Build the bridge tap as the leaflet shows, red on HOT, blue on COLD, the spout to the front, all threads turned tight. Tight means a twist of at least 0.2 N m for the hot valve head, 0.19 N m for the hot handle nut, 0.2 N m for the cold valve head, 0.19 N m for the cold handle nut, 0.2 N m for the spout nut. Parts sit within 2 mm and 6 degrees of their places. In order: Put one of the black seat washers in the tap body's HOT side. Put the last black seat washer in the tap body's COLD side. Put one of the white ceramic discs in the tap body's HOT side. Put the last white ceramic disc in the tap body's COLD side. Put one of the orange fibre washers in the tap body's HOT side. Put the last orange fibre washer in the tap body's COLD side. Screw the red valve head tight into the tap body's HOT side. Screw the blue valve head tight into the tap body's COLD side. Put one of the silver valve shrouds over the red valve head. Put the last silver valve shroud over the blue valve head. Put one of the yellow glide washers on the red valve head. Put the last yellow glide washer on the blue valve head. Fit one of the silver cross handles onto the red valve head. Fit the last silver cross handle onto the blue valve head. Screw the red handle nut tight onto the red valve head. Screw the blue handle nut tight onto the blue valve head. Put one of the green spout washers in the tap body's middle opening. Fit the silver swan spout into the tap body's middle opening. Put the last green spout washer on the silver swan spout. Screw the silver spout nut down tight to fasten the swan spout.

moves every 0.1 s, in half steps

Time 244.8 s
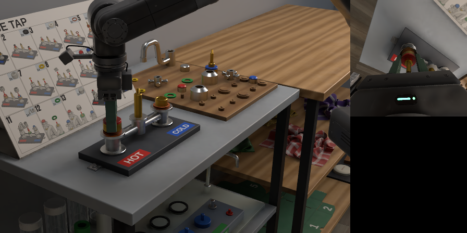C524 R465619508500600500503500600038e547515512

R503500501500618500500
R502500499500620500500
R502500499500620500500
R502500499500620500500
R502500499500620500500
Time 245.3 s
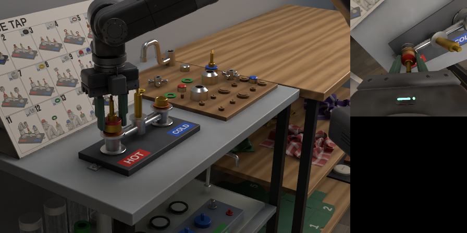C524 R465619508500600500592500540038e547515512

R502500499500620500500
R502500499500618500500
R502500499500618500500
R502500499500620500500
R502500499500620500500
